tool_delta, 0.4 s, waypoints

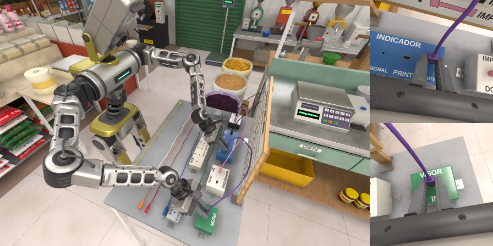R 83 665 231, 64 72 -27, -39 0 -92, 15. L 207 661 530, 64 72 -26, -38 0 -92, 15. Base. Camera 747, 1 69 73, 100 -1 0

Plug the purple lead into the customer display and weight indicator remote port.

R494499508500500500485 L493500507500500500485
